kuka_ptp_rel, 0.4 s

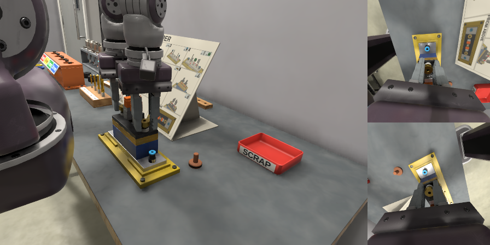R joints -29 4 34 121 0 21 -46, 295 -57 112, 1 0 -100, -97 24 -1, 23. L joints -27 6 32 122 -1 20 -76, 299 69 112, 0 0 -100, 97 -24 0, 24. Torso joints 712. Base. Camera 90 -442 317, 57 71 -42, 80 -60 6

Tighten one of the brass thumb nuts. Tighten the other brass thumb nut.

R: PTP_REL {A1 -1.24, A2 -0.11, A3 -0.07, A4 0.49, A5 -0.87, A6 -0.25, A7 27.38}
R: GRIP(33.5)
L: PTP_REL {A1 0.01, A2 0.73, A3 -0.32, A4 -0.81, A5 0.24, A6 0.28, A7 -25.43}
L: GRIP(38.7)
